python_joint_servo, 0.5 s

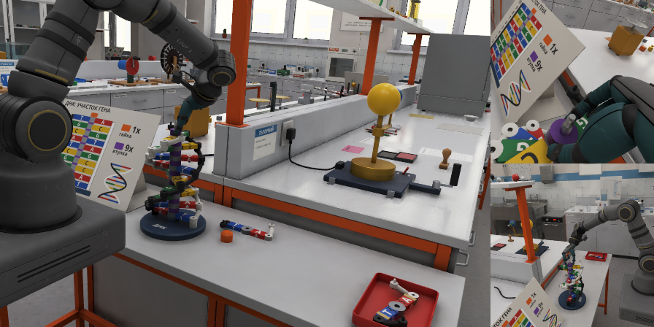R joints 4 21 -13 102 54 67 -75, 470 36 268, -28 32 -90, 75 66 0, 16, tips 13 19 104, 13 59 106, 5 38 53. Torso joints 573. Base. Camera -341 -646 487, 83 49 -27, 52 -85 7
arm.servo_j([0.070, 0.360, -0.222, 1.775, 0.941, 1.172, -1.303])
arm.gripper.move(0.016)
arm.move_thumb(0.013, 0.019, 0.104)
arm.move_index(0.013, 0.059, 0.106)
arm.move_middle(0.005, 0.038, 0.053)
torso.move(0.573)
base.move(0.000, 0.000, 0.000)

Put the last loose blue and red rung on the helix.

arm.servo_j([0.083, 0.309, -0.241, 1.598, 0.870, 1.334, -1.136])
arm.gripper.move(0.025)
arm.move_thumb(0.013, 0.013, 0.104)
arm.move_index(0.013, 0.066, 0.106)
arm.move_middle(0.005, 0.037, 0.062)
